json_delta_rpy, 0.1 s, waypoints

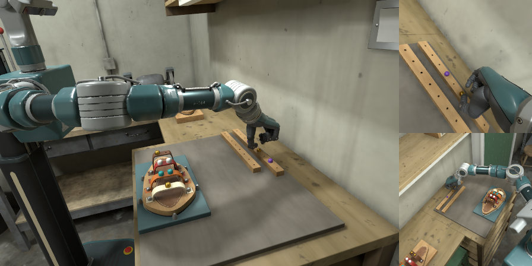R 737 -107 43, 1 0 -100, 81 59 1, 9, tips 18 30 107, 18 64 107, 6 43 74, -10 40 66, -22 39 59. Base. Camera 560 -780 415, -1 91 -41, 100 -2 -8

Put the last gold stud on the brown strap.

{"arm": {"position": {"x": 0.2, "y": 0.0, "z": -17.3}, "thumb": {"thumb_x": 0.2, "thumb_y": -0.6, "thumb_z": 0.4}, "index": {"index_x": -0.2, "index_y": -0.2, "index_z": -0.1}, "middle": {"middle_x": 0.4, "middle_y": 0.3, "middle_z": -0.4}, "ring": {"ring_x": -0.3, "ring_y": 0.2, "ring_z": 0.2}, "little": {"little_x": 0.2, "little_y": 0.1, "little_z": -0.1}}, "base": {"forward": 0.1, "left": 0.0, "turn_left": 0.0}}
